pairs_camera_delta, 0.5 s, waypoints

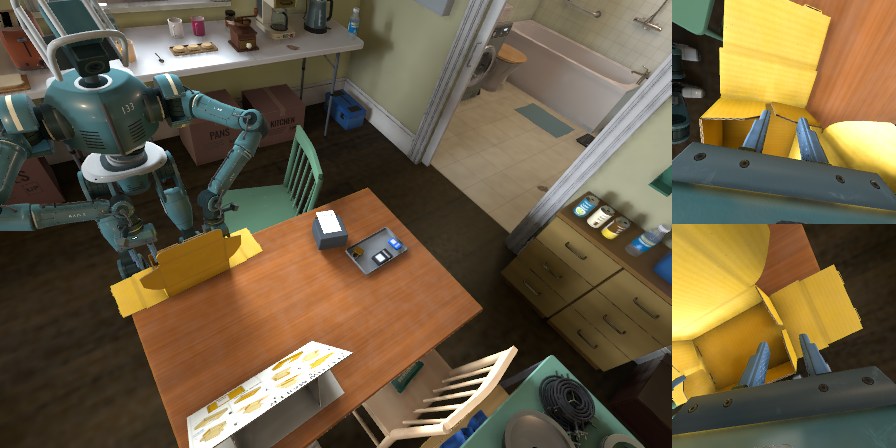R -631 122 1139, 7 84 54, -91 28 -31, 42. L -423 81 1260, -3 76 65, 61 53 -59, 38. Base. Camera 1147, 16 -63 -76

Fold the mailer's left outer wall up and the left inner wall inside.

R: position x=+7 y=+56 z=+34 rotation rx=-2.1 ry=-10.5 rz=-7.7 grip=-16 | L: position x=-2 y=+4 z=+8 rotation rx=+1.6 ry=-0.7 rz=+0.4 grip=+1 | base forward=+0 left=+0 turn_left=+0.0
